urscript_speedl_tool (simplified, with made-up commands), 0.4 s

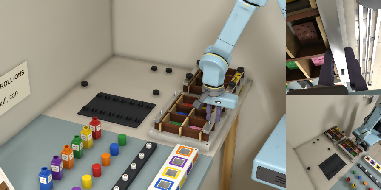R 221 787 1298, 0 100 0, 92 0 -40, 17. Camera 855, 0 48 88, 100 -1 0

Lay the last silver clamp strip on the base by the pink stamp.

speedl(in_tool([-0.001, 0.000, 0.007, 0.00, 0.00, 0.00]), a=5)
rq_move(154)
